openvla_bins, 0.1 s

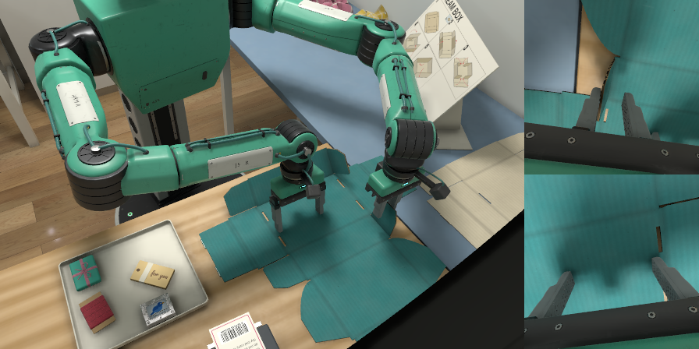R 86 98 950, 10 80 59, -88 34 -32, 100. L 272 75 907, 0 67 74, -88 35 -32, 28. Base. Camera 1585, 1 -67 -74

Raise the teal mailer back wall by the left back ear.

128 128 128 128 128 128 232 128 128 128 128 128 128 53 128 128 128
